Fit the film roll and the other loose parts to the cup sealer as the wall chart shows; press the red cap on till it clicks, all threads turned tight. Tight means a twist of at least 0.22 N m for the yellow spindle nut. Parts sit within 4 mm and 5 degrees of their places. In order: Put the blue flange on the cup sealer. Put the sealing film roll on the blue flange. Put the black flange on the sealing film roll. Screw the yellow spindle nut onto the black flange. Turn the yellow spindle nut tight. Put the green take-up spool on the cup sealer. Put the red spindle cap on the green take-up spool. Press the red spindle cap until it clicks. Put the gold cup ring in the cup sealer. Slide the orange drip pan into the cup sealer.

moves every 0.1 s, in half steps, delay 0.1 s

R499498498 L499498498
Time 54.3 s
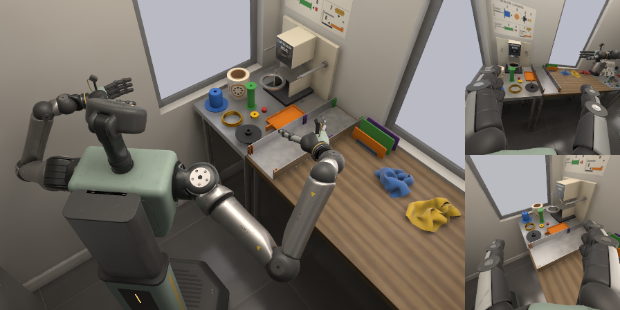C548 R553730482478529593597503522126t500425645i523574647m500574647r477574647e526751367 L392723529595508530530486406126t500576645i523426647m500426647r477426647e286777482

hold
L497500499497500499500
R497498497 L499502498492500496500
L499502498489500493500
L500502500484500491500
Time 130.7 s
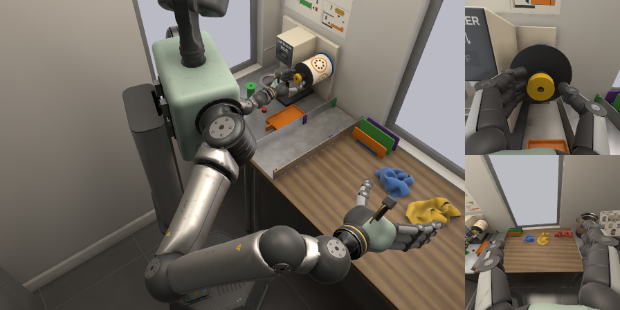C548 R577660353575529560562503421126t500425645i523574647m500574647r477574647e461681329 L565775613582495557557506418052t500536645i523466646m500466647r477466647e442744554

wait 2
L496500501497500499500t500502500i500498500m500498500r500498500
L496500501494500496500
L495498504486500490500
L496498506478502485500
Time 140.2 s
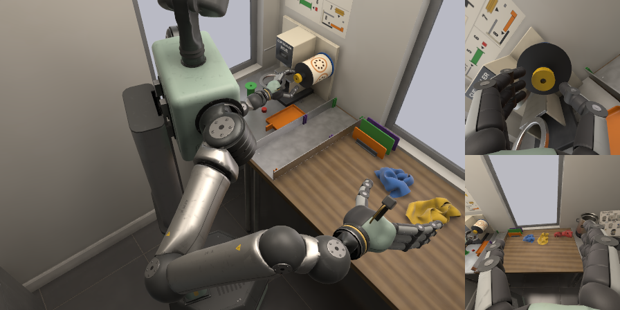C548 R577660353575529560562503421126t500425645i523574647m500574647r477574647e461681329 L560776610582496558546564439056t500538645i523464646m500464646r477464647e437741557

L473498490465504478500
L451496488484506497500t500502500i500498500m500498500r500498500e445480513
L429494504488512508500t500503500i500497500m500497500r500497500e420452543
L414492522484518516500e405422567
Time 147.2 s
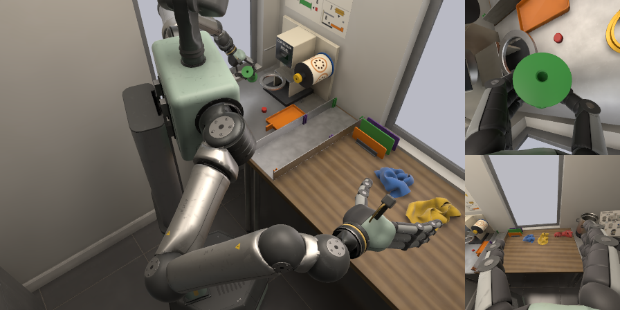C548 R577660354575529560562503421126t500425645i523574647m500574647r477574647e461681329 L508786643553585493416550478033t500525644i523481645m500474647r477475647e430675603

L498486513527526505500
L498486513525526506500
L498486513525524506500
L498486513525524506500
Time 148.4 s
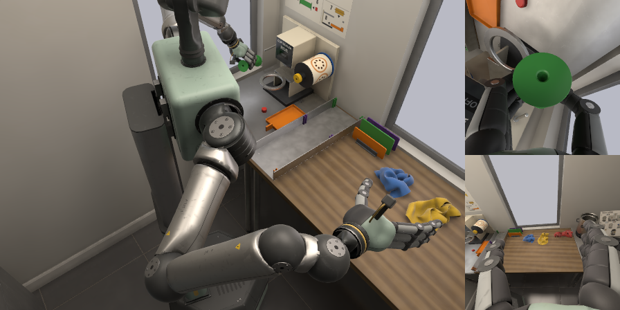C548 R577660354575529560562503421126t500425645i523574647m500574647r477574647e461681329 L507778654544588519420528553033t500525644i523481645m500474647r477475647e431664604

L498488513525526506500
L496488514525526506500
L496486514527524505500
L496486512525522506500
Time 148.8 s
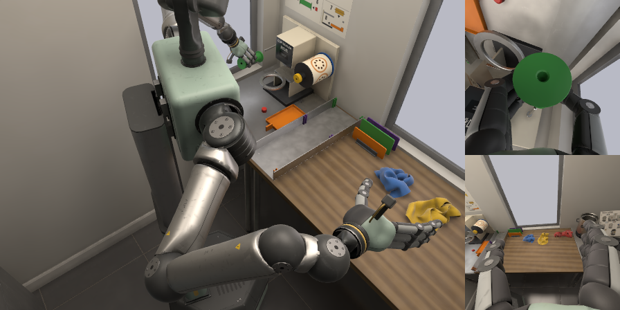C548 R577660354575529560562503421126t500425645i523574647m500574647r477574647e461681329 L507776657544585527432513572033t500525644i523481645m500474647r477475647e432660604

L497488510521520505500
L498492507516514503500
L499496503509508501500
hold
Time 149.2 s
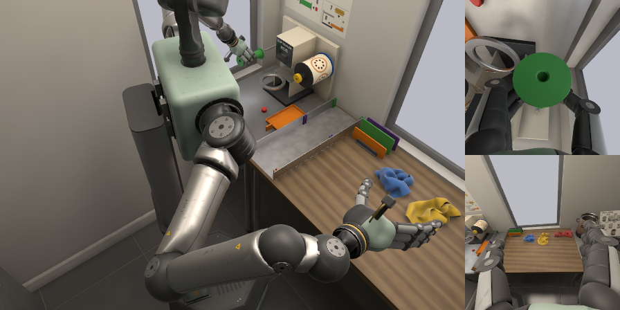C548 R577660354575529560562503421126t500425645i523574647m500574647r477574647e461681329 L507774659545583533441500581033t500525644i523481645m500474647r477475647e432659604

Lt500490497m500509497
hold
hold
hold
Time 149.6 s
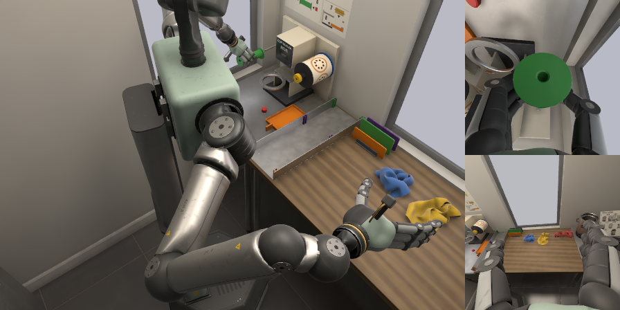C548 R577660354575529560562503421126t500425645i523574647m500574647r477574647e461681329 L507774659545583533442499581033t500525644i523481645m500474646r477475647e432659604

hold
L497496499
hold
Lt500489497i500501500r500509497
hold
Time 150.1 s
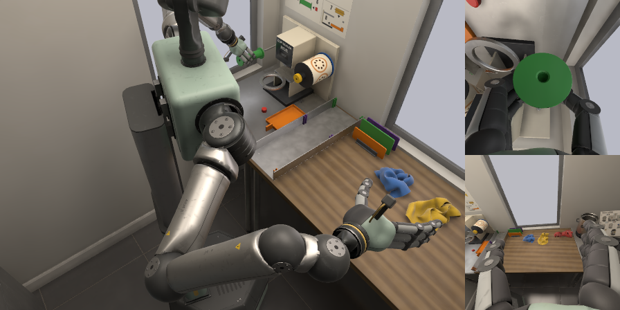C548 R577660354575529560562503421126t500425645i523574647m500574647r477574647e461681329 L506774659545583533442499581033t500525644i523481645m500474646r477475647e432658604

hold
L500500500502502495500
L503502501507504491500
L503504501509504488500
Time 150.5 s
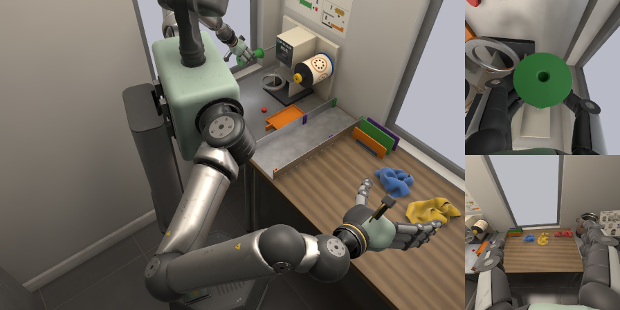C548 R577660354575529560562503421126t500425645i523574647m500574647r477574647e461681329 L507774660548581534443500582033t500525644i523481645m500475646r477476646e432659604

L503504503509502488500
L509502507506502492500
L517500511504502494500
L525498517
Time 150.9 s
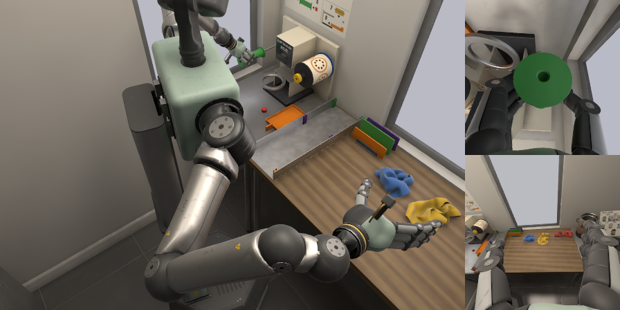C548 R577660354575529560562503421126t500425645i523574647m500574647r477574647e461681329 L509775661554576537444499583033t500525644i523481645m500475646r477476646e431663604

L530498519
L540498528
L548498534
L554498538
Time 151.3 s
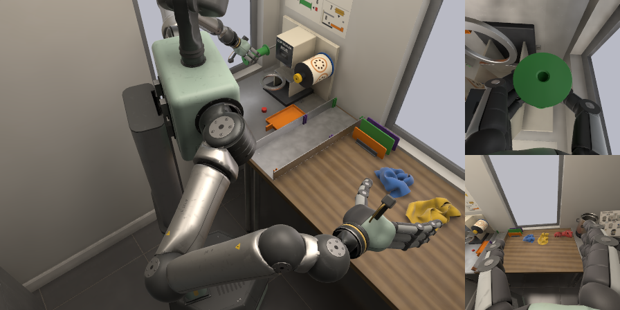C548 R577660354575529560562503421126t500425645i523574647m500574647r477574647e461681329 L516775666554575537444499583033t500525644i523481645m500475646r477476646e431675603

L556496540
L550498533
L543498527
L524498515
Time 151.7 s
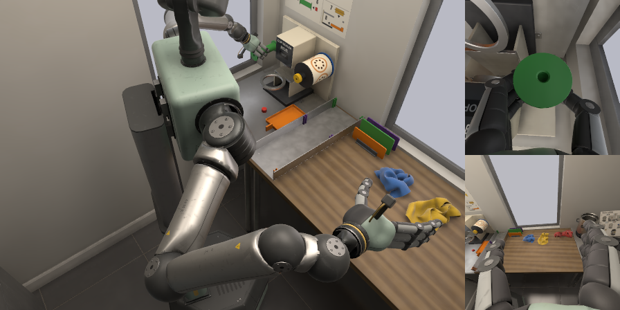C548 R577660354575529560562503421126t500425645i523574647m500574647r477574647e461681329 L527775675554575537444500583033t500525644i523481645m500475646r477476646e439690602

L507498502
hold
hold
Lt500492498m500506499r500506499
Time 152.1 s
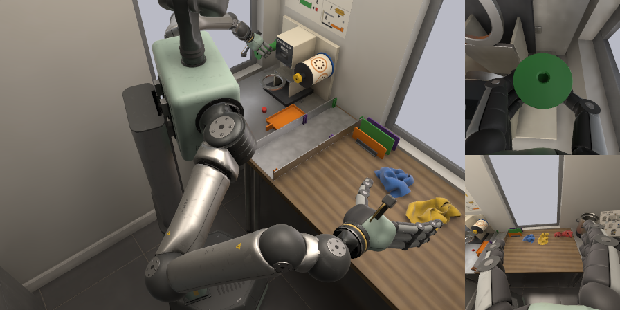C548 R577660354575529560562503421126t500425645i523574647m500574647r477574647e461681329 L530775676554575537444499583033t500525644i523481645m500475646r477476646e440691602

L499498498499500498500t500497500m500502500r500502500
Lt500501500i500499500m500499500r500499500
hold
Li500498500m500499500r500499500
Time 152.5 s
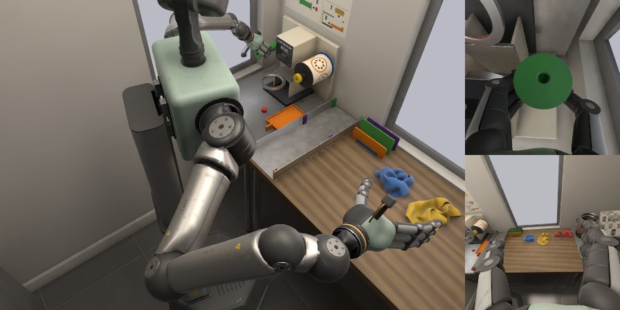C548 R577660354575529560562503421126t500425645i523574647m500574647r477574647e461681329 L530775676555575537444500583035t500527645i523481645m500474646r477475646e440691601

Lt500500499i500498500m500499500r500499500
Lt500503500i500496500m500497500r500497500
L497492497t500501500i500498500m500498500r500499500
L487472492t500505500i500495500m500496500r500496500
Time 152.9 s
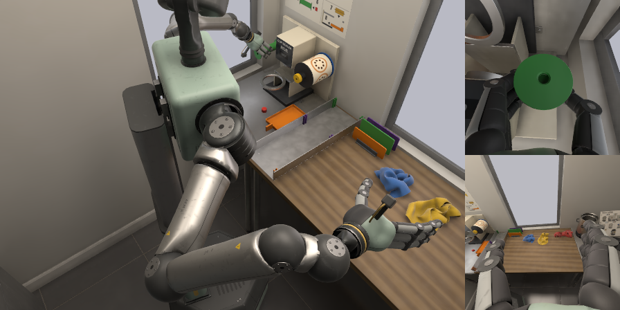C548 R577660354575529560562503421126t500425645i523574647m500574647r477574647e461681329 L530775676555575537444500583039t500529645i523478645m500472646r477473646e439691602

L476446487t500503500i500495501m500498500r500498500
L466424476498500501500t500504500i500493501m500497500r500497500
L463412462497496503500t500501500i500495501m500499500r500498500
L475440435489488510500r500498500
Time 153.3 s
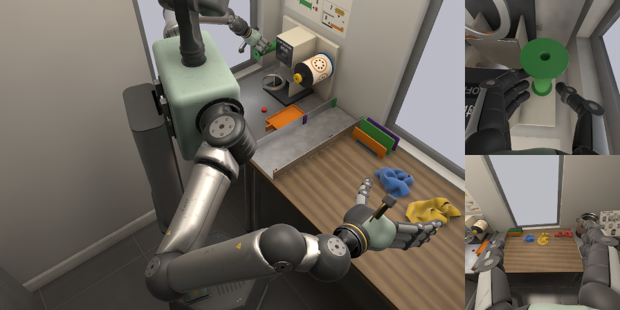C548 R577660354575529560562503421126t500425645i523574647m500574647r477574647e461681329 L525762673554575537444500583045t500532645i523472646m500469646r477471646e432669604

L488474411482482515500
L485510403480480516500
L476534409482480515500
L469548407482480515500
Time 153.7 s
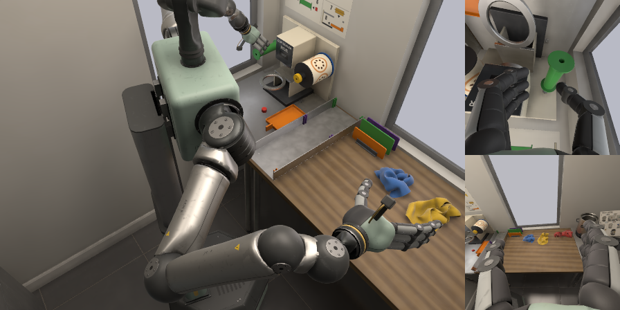C548 R577660353575529560562503421126t500425645i523574647m500574647r477574647e461681329 L521760654541585534433503574046t500532645i523469647m500469646r477469646e432659604

L468548409482482515500
L470548409482482515500
L474550407483480517500
L484558412483480517500
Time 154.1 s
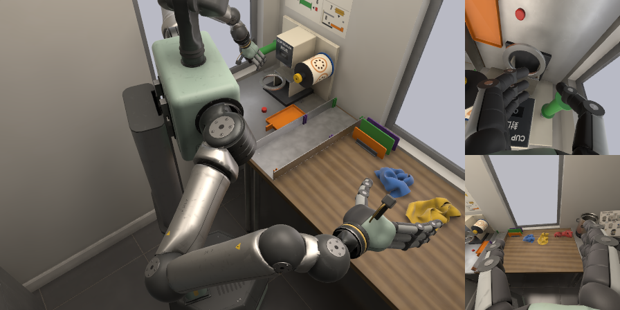C548 R577660354575529560562503421126t500425645i523574647m500574647r477574647e461681329 L514770634527592527422504563046t500532645i523469647m500469646r477469646e432666604

L495568419482480515500
L514578438482480515500e532634482
L530588453484482514500
L548592468486484514500
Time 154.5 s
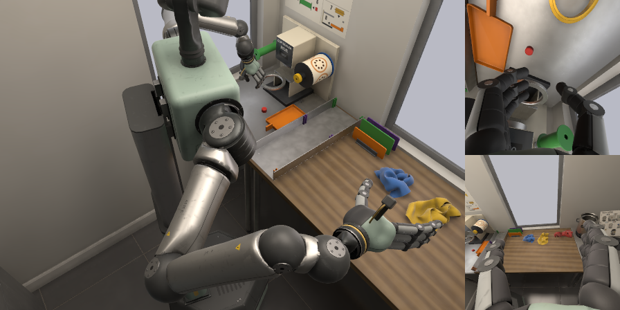C548 R577660353575529560562503421126t500425645i523574647m500574647r477574647e461681329 L514786618513598518413503550046t500532645i523469647m500469646r477469646e438694600

L554586485489488512500
L549568494490492508500
L538550499493494505500
L518524502499496503500
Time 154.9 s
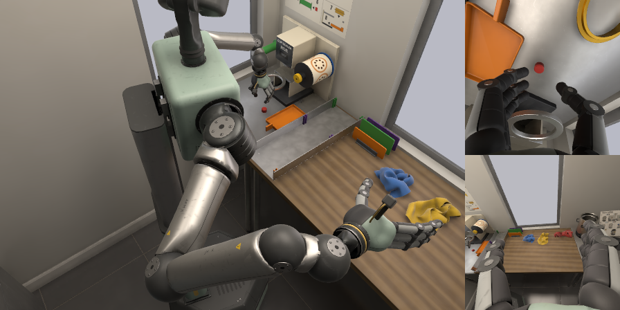C548 R578660354575529560562503421126t500425645i523574647m500574647r477574647e461681329 L525804615504599510409500542046t500532645i523469647m500469646r477469646e455710594

hold
L496498501
hold
hold
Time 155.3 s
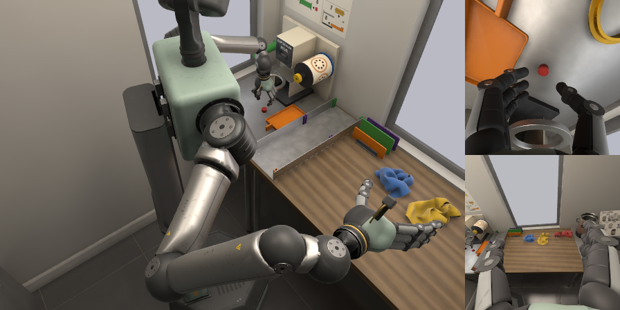C548 R577660353575529560562503421126t500425645i523574647m500574647r477574647e461681329 L526806615503599510409499541046t500532645i523469647m500469646r477469646e456711594

hold
hold
hold
L498498501
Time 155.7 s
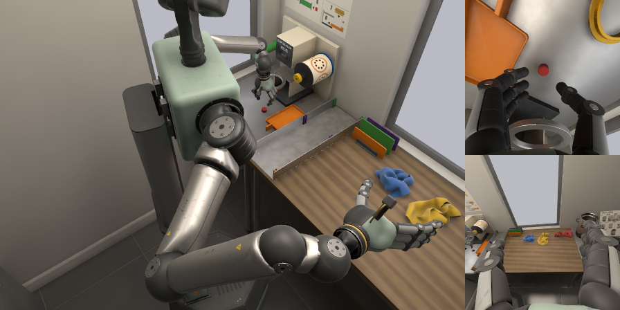C548 R578660354575529560562503421126t500425645i523574647m500574647r477574647e461681329 L526806615503599510409499541046t500532645i523469647m500469646r477469646e456711594

hold
hold
hold
L499522503
L498544507
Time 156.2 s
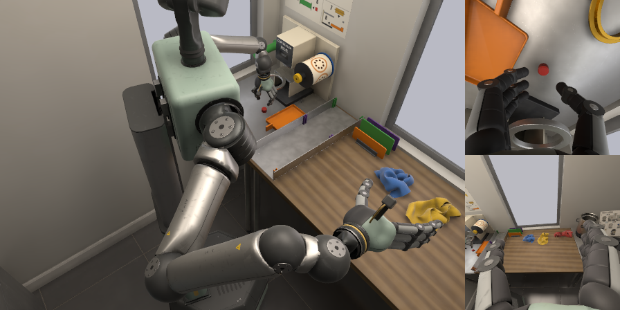C548 R577660353575529560562503421126t500425645i523574647m500574647r477574647e461681329 L526806616504599510409499541046t500532645i523469647m500469646r477469646e457711593

L498556507
L500558506t500499500i500502500m500501500r500501500
L500554506t500495500i500505500m500505500r500505500
L498542505t500492500i500509500m500508500r500508500
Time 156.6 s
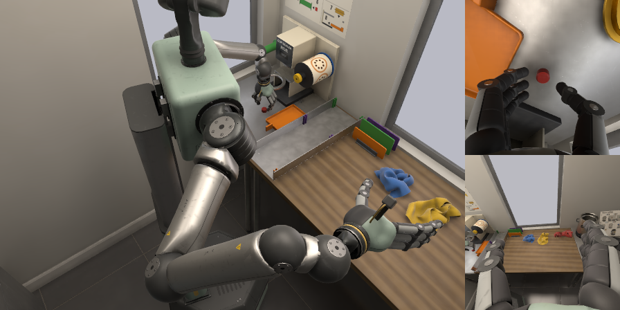C548 R577660354575529560562503421126t500425645i523574647m500574647r477574647e461681329 L527819617503600509409499541045t500532645i523470647m500470646r477470646e461716590

L497524503t500489500i500511500m500510500r500511500
Lt500488500i500511500m500511500r500511500
Lt500498500i500502500m500501500r500501500
Lt500489496i500506498m500506498r500505498
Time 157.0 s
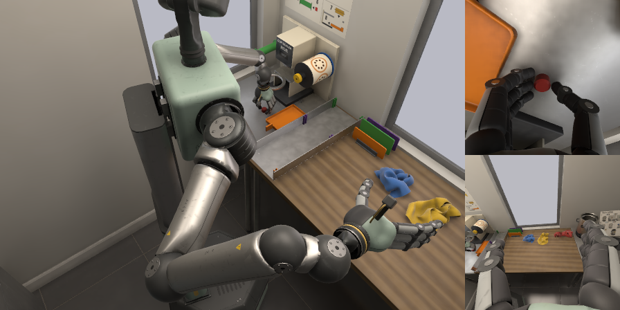C548 R577660353575529560562503421126t500425645i523574647m500574647r477574647e461681329 L526823618503599510409499541025t500522645i523482647m500479647r477481647e462717589

L499500498t500479491i500510496m500512496r500510496
Lt500473487i500514495m500516494r500514495
Lt500478489i500510496m500518493
Lt500480490i500508497m500526491r500507498
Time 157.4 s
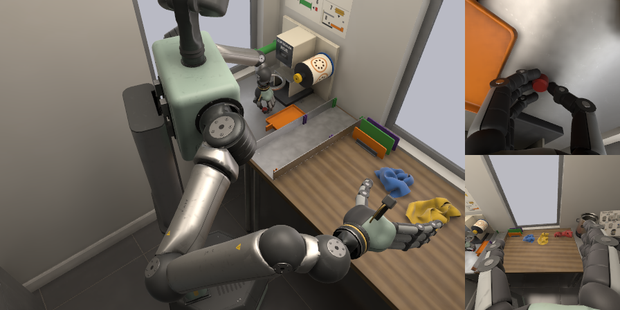C548 R577660353575529560562503421126t500425645i523574647m500574647r477574647e461681329 L527823618503599510409499541021t500513642i523491643m500475647r477491642e462717589

Lt500483492i500505499m500529490
L497496499
L496478499499500498500m500530489
L490456501501496496500
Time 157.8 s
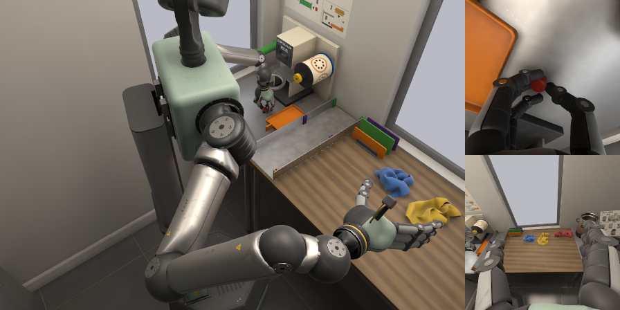C548 R577660353575529560562503421126t500425645i523574647m500574647r477574647e461681329 L527823617504599509409499541021t500513642i523493643m500475647r477496641e461717589

L471446502497490486500t500484493i500503499m500529490r500500501
L453448500496482476500t500485494m500528490r500499501
L442458499494478472500i500502499m500527490
L442468499493478468500t500486495i500501500r500499501
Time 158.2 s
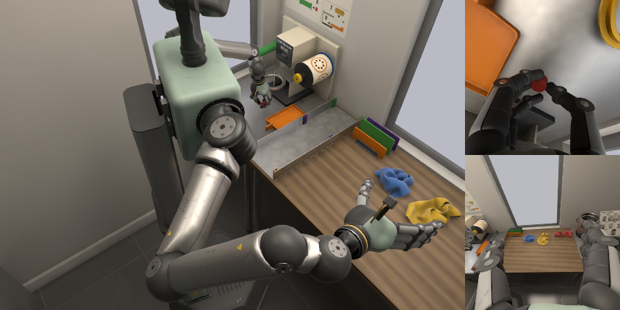C548 R577660354575529560562503421126t500425645i523574647m500574647r477574647e461681329 L520812617515598509406511532021t500514642i523493643m500475647r477496642e441708594

L445474500495478468500t500487495m500526491r500498501
L448474502495478468500i500499500m500524492e426408520
L455474505493480468500t500488495m500519494r500498501e452402521
L459474510493478468500t500490496i500498500m500518494r500498501
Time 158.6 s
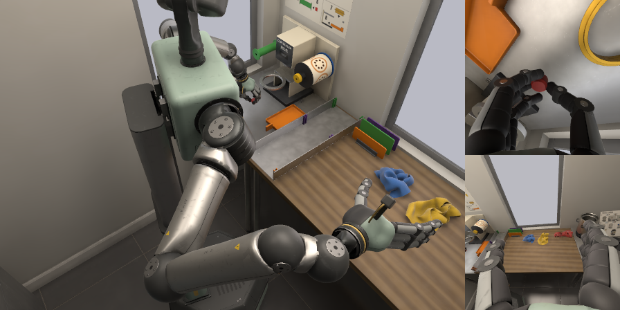C548 R577660354575529560562503421126t500425645i523574647m500574647r477574647e461681329 L509806618536593510407534516021t500514643i523493644m500476648r477494643e425689598

L467476516496478470500i500498501m500521493r500498501
L473476520496478470500t500491497m500523492
L481476526495478468500t500492497r500498500
L490474531495478468500
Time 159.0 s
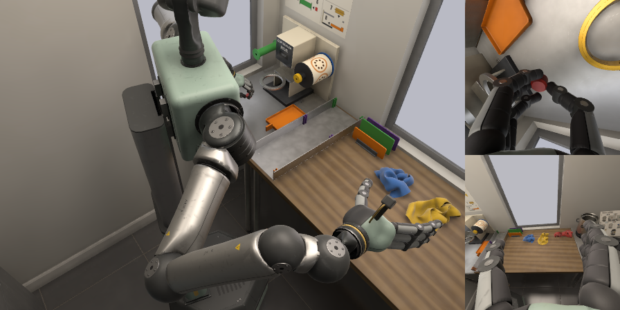C548 R577660353575529560562503421126t500425645i523574647m500574647r477574647e461681329 L504800621554583513416555500022t500515644i523492644m500476648r477492644e425676601

L496474535497478467500m500520493
L503476539497478467500m500521493e487518492
L504478541496478470500e476526487
L508474542495478468500t500489496i500500501m500522492r500501500e471534483
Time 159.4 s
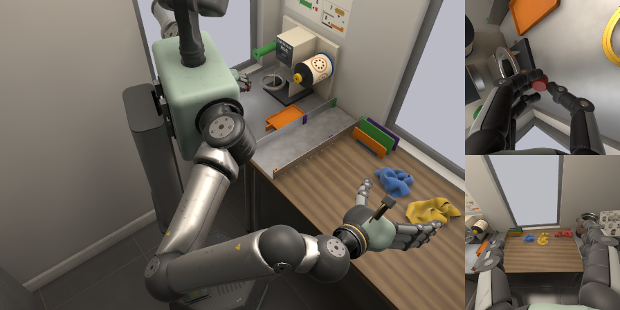C548 R577660354575529560562503421126t500425645i523574647m500574647r477574647e461681329 L504795629570569521433573485022t500516644i523492644m500477647r477491644e423678600

L505478538496478470500
L508476540495476468500
L508476540496478470500
L508476540498478469500t500490497i500499500m500519494e469556466
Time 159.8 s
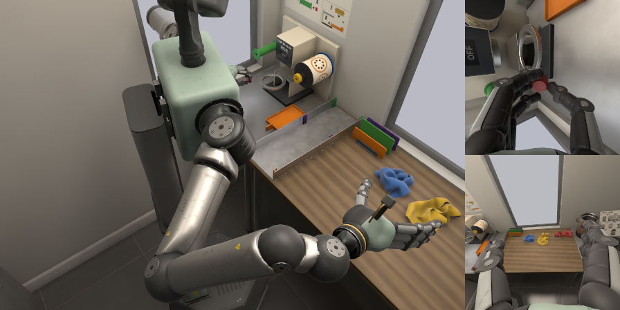C548 R577660354575529560562503421126t500425645i523574647m500574647r477574647e461681329 L506790638579552531455585472022t500516644i523492645m500477647r477492644e416687595

L508476540496478470500t500491497i500498500m500518494r500499501e472560463
L508476540496478470500e481558464
L510476539495478468500t500491497e491558467
L511478537495478468500t500492497i500498501r500499500
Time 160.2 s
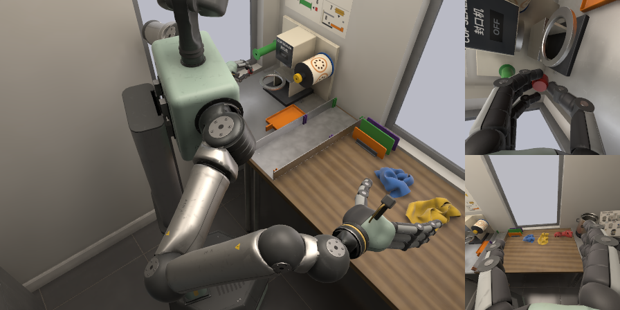C548 R577660354575529560562503421126t500425645i523574647m500574647r477574647e461681329 L507785646583537542477591465022t500516644i523492644m500477647r477491644e412697589

L510476539496478470500m500519493
L510474541496478470500
L510476539496478470500
L509478537496478470500
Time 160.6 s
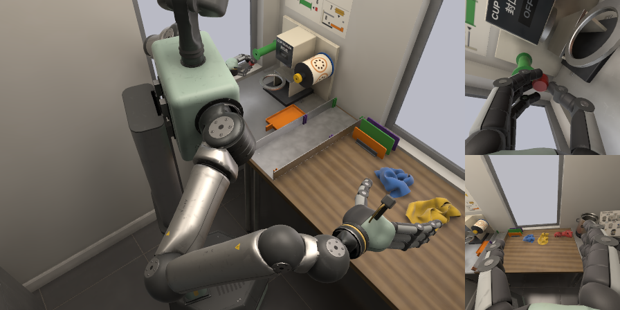C548 R577660354575529560562503421126t500425645i523574647m500574647r477574647e461681329 L510779656581517556509591460022t500517645i523491645m500478647r477490644e414712581

L508482529496482476500
L506486523496486482500
L502492512499492492500t500490497i500499500m500519494r500501500
hold
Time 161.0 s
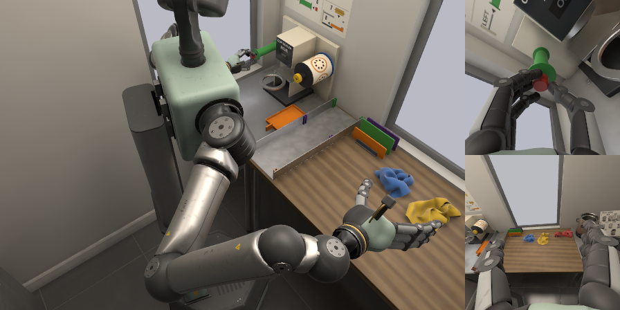C548 R577660353575529560562503421126t500425645i523574647m500574647r477574647e461681329 L511775663576506565528587459022t500517645i523491645m500478647r477490644e417719577

L500498500
hold
Lm500517494
hold
L503500501499500498500t500491497m500516495r500499501
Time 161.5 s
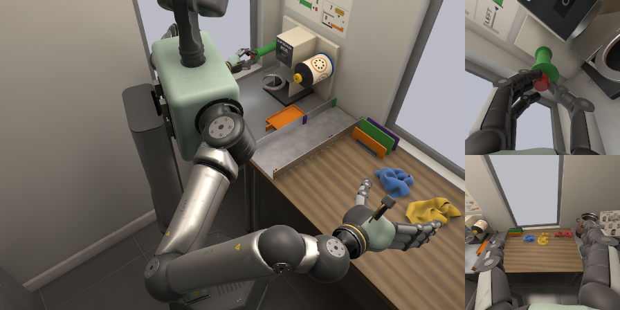C548 R577660353575529560562503421126t500425645i523574647m500574647r477574647e461681329 L511775663575506565528587460022t500518645i523491645m500478647r477491644e417719577

L515504507501498497500
L529508515r500499500
L540504524502498499500t500492497
L545500531i500499501m500515495
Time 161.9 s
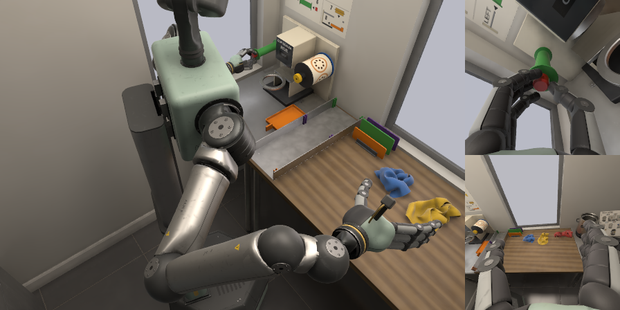C548 R577660353575529560562503421126t500425645i523574647m500574647r477574647e461681329 L515776665575504566530587461022t500518645i523490645m500478647r477490645e424723577

L543500532m500516494
L537500527
L528498520
L520498514
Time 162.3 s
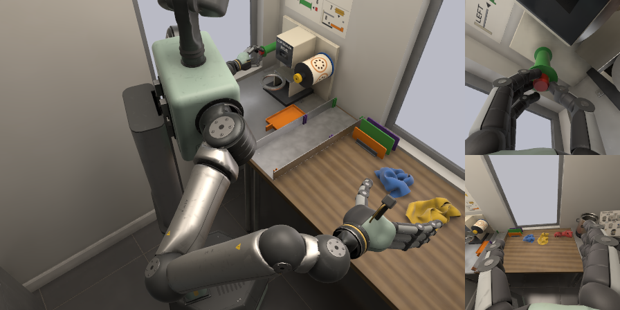C548 R577660354575529560562503421126t500425645i523574647m500574647r477574647e461681329 L524776672575504567530587461022t500518645i523489646m500479647r477490645e433726578

L514500510t500490497i500501499m500516495
L512500509t500492497m500512496
L508500504t500497499i500501500m500504499
Lt500501500i500499501m500500501
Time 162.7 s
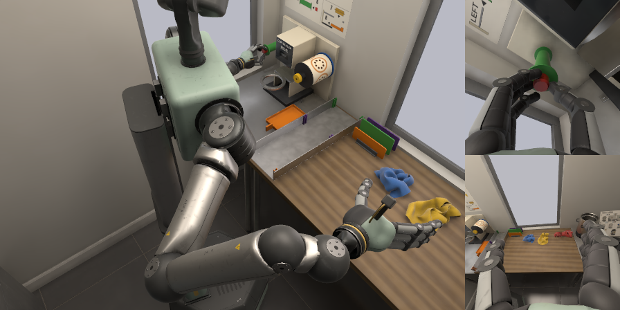C548 R577660353575529560562503421126t500425645i523574647m500574647r477574647e461681329 L527776674574504567530587461022t500518645i523490645m500478647r477490645e436726579

L503498501m500500499r500499500
L503496501t500502500i500498500m500500499r500498500
L500494500t500502500i500498500m500500499r500498500
L495494498t500504500i500496500m500498500r500496500
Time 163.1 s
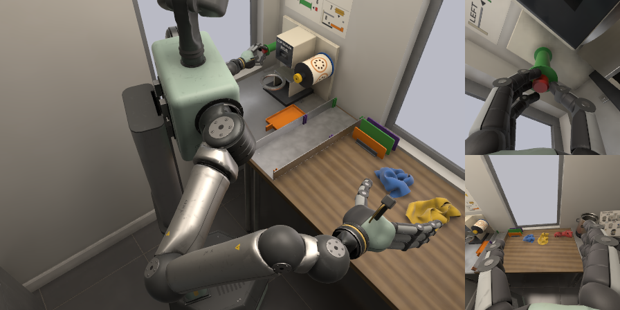C548 R577660354575529560562503421126t500425645i523574647m500574647r477574647e461681329 L528776674575504567530587461026t500520645i523489646m500476647r477489645e436726579

L495494498t500507500i500490500m500494500r500491501
Lt500509500i500486501m500491500r500487502
Lt500508500i500487501r500487502
Lm500496500r500491501
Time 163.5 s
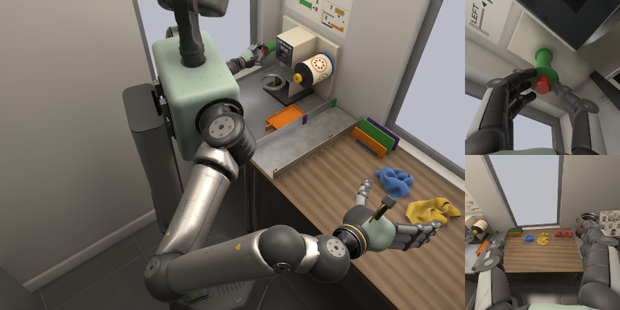C548 R577660353575529560562503421126t500425645i523574647m500574647r477574647e461681329 L527775674575504567530587461040t500527645i523478646m500470647r477479646e435726579

Lm500499500r500495500
L495500498500502500500i500498500m500502500r500497500
L487498492499504498500m500503500
L479496488501506497500t500496500i500503500r500503500
